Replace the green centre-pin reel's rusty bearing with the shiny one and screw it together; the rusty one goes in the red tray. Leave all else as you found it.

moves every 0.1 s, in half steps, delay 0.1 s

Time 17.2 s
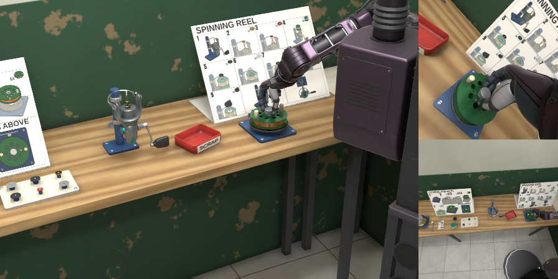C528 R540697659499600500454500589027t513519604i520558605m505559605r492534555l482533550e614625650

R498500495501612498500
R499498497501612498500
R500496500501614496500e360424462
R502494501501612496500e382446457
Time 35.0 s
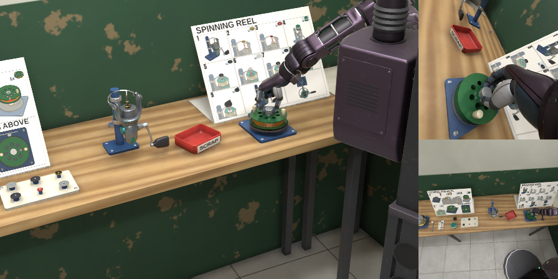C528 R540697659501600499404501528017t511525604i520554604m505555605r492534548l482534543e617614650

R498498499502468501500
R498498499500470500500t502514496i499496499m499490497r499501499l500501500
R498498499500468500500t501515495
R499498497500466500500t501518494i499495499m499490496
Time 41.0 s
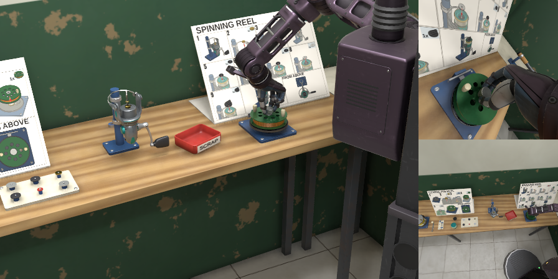C528 R540697659500600500565499576017t513524604i520553605m505554605r492534552l483533547e572608640

R501498496500386500500t501521493i499490497m500490496r500500498l500500498e587496535
R501500496499386502500t501523492i499489497m500489496r500500498e616526544
R500500496499386502500i498489496r500500498l500501498e636548543
R500500496499384502500m500488495r500501498e644558531
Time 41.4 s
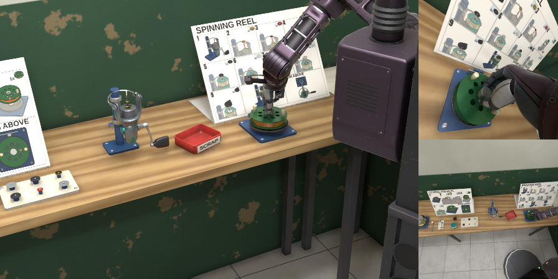C528 R540697659500600500490500600017t513524604i520553605m505554606r492534550l482533545e588606646

R501500498500384500500i498488496e637556516
R501498498500386500500e614548503
R503500499499396502500e585530496
R501500496499408502500t501522492r500501499l500501499
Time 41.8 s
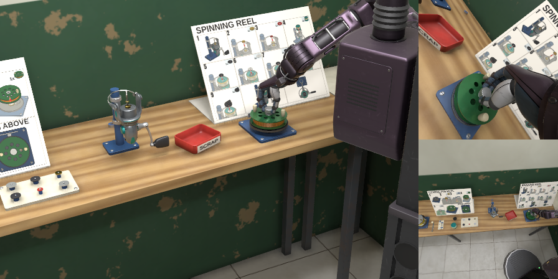C528 R540697659501600500421501561017t513524604i520553605m505554606r492535548l482534544e613617651

R501500496497420501500
R501500498497438501500e468446499
R500498500499458502500e475468499
R499498502502468501500
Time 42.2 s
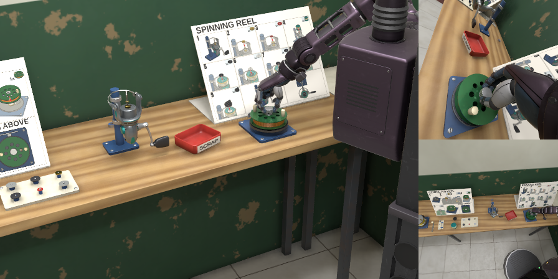C528 R540697659500600499401500514016t511524604i520553605m505554606r492536547l482535543e615612650

R498500499502468501500t502519493i499491497m500489495l500501500
R498500499500468500500t501516495i499493498m500491496
R500498500500468500500t501519494i499492497m500491496
R501498498500466500500t501518495i498493498m500491497
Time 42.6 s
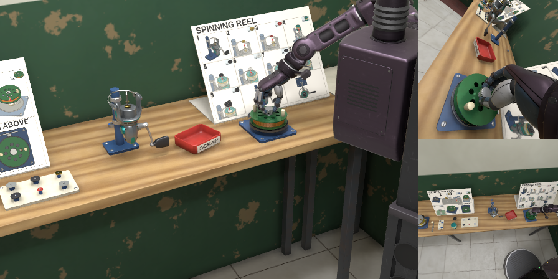C528 R540697659500600499400500493017t513523605i520553605m505553605r492536547l482535543e617616650

R501500498503444499500t501520493i498491497m500490496
R501500498500416500500t500517495i498493498m500492497e477562500
R501500498500396500500t500517494i499492497m499491496
R499500497499390502500t501520493i499491497m499490496
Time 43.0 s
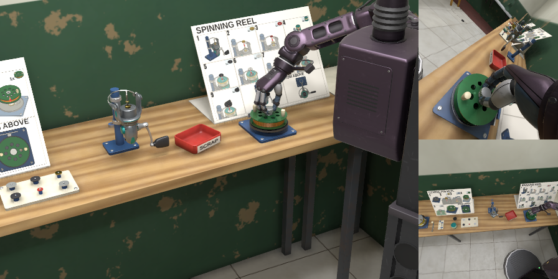C528 R540697659500600499414500449017t513524605i520553605m505554606r492536547l482535543e616626650

R499500497500402500500t501521492i498489496m499488495e412518496
R499498497500426500500t501522492m500488495
R499498497503442499500t501523492e438498494
R498500495503448499500e434482492
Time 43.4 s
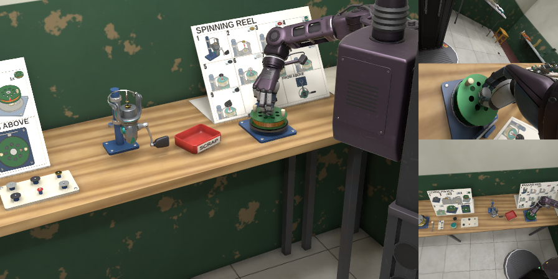C528 R540697659499600498459498409017t513524604i520553605m505553605r492536547l482535543e601631650

R499500497503462499500e447474493
R498498499
hold
hold
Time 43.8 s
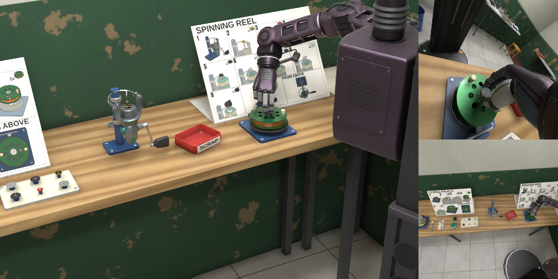C528 R540697659499600499480499402017t513523605i520552605m505553605r492536547l482535543e591628648

R499498497503512499500t500517495i499493498m500493497
R499498497503528499500t500505499i500498499m500498499
R499498497501556498500t500499500i500501500m500501500e550484510
R501500498500582500500t500497500i500504500m500503500e579490513
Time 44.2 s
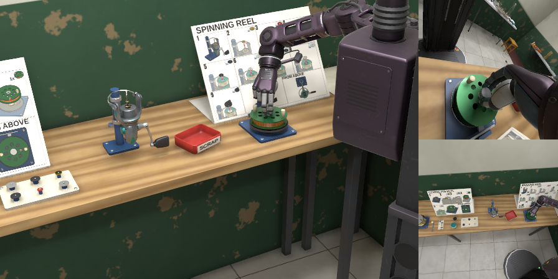C528 R540696659500600500467500406019t513522605i520553605m505554605r492536547l482535543e594627649

R501500498500598500500t500496500i499504500m500504500
R503498499502606501500
R501496498502608501500t500499500m500502500r500500501l500499501
R499498497502602501500i500501500m500501500r500499504l500500502
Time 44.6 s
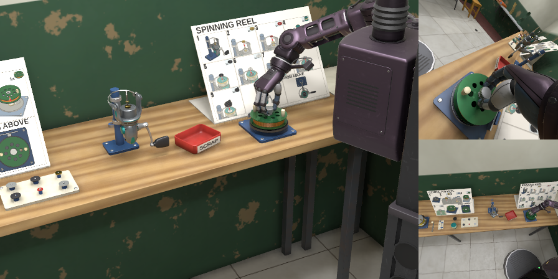C528 R540697659501600500414501448026t513518605i519557605m505558605r492536547l482535543e610624651

R499498497501580503500t500501500r500499503l500499503e510436497
R500498496499552504500r500499505l501498505
R501498498499536502500t500501500r500499504e480450497
R501500498500532500500i500501501r500499504l500500502
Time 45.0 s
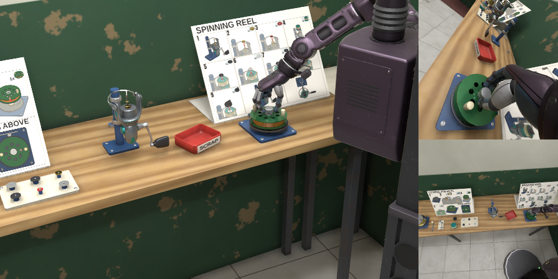C528 R540697659499600500400499496026t513519605i519558605m505558605r492534552l482533547e614613650

R501498496501530498500r500500502l500500501e498492499
R500498496498530499500l500500501
R499498497500532500500
R499500497500546500500
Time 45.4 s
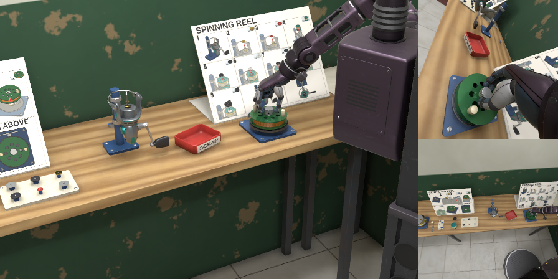C528 R540697659500600499402500518026t513520605i519559606m505558605r492534555l482533549e614610650

R500500500501570498500
R499498502502592501500
R497496501504606501500
R496498499502612501500
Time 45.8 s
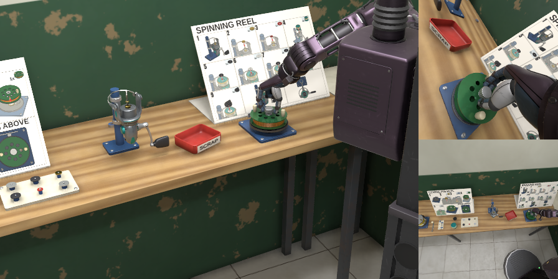C528 R540697659500600499423500564026t513520605i519559606m505558605r492534555l482533549e619621650

R499500497500612500500e422516502
R500502496500612500500e397484499
R498502495501612498500
R499498497501612496500
